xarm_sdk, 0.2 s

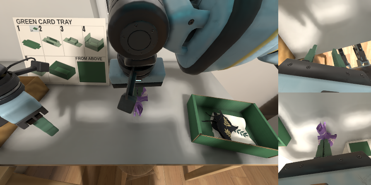R 467 5 920, 33 1 -95, -6 100 -1, 2. L 377 252 883, -1 -1 -100, -50 -87 2, 50. Base. Head 0 46. Camera 242 0 1148, 70 0 -72, 0 -100 0
right.set_servo_cartesian([466.9, 5.5, 919.6, -179.7, 19.0, -176.5])
right.set_gripper_position(13)
left.set_servo_cartesian([377.3, 251.9, 882.7, 179.1, -0.1, -29.7])
left.set_gripper_position(389)
base.move(0.0, 0.0, 0.0)
head.move(-0.1, 45.8)

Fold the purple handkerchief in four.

right.set_servo_cartesian([459.1, 6.0, 909.0, -180.0, 14.0, -177.4])
right.set_gripper_position(26)
base.move(0.0, -0.1, 0.0)
